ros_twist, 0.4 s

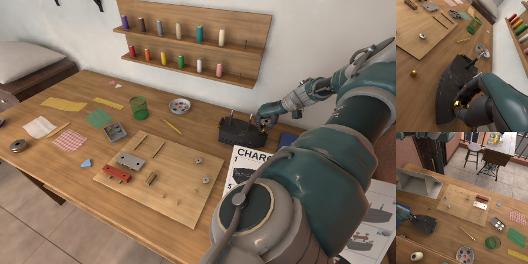R 146 -708 111, -1 0 -100, 100 6 -1, 3, tips 14 37 124, 24 54 125, 6 56 125, -10 40 60, -21 40 54. Base. Head -60 45. Camera 90 -79 658, 36 -61 -71, -86 -51 0

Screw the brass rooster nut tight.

twist: {linear: {x: 0.002, y: 0.001, z: 0.000}, angular: {x: -0.01, y: -0.01, z: -1.29}}
gripper: {position: 0.000}
thumb: {thumb_x: 0.000, thumb_y: 0.000, thumb_z: 0.000}
index: {index_x: 0.000, index_y: 0.000, index_z: 0.000}
middle: {middle_x: 0.000, middle_y: 0.000, middle_z: 0.000}
ring: {ring_x: 0.000, ring_y: 0.003, ring_z: -0.006}
little: {little_x: -0.001, little_y: 0.002, little_z: -0.004}
cmd_vel: {linear: {x: 0.000, y: 0.000}, angular: {z: 0.000}}
head: {pan: 0.00, tilt: 0.00}
